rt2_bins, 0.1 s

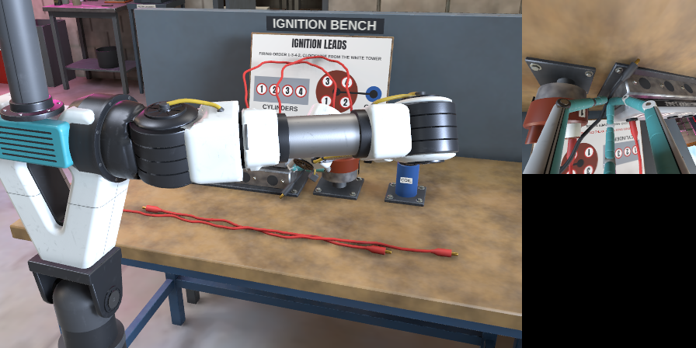R 657 -227 77, 65 33 -68, 2 89 45, 2, tips 0 -10 199, 4 4 198, -4 5 198. Base. Camera -615 -610 699, 84 34 -43, 36 -93 -4

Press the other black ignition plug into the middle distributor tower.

0 124 126 130 128 128 127 255 128 128 128 128 128 128 128 128 128 128 128 128
